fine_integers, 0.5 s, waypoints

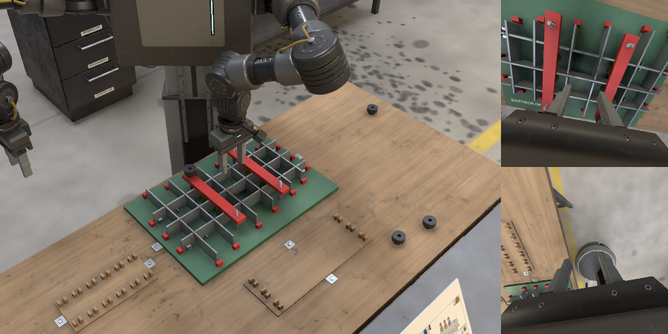R 421 -379 204, 0 0 -100, -70 -72 0, 50. L 334 126 133, 0 -1 -100, 67 -75 0, 50. Base. Camera 1426 159 1124, -74 1 -68, 1 100 1
42067,-37866,20416,-29077,11835,40,4983,33446,12580,13257,29300,11182,-89,4976,0,0,0

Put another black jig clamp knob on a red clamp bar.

42031,-37956,20397,-29076,11837,33,4983,36954,30743,13236,29338,11207,-55,4976,4,1,4
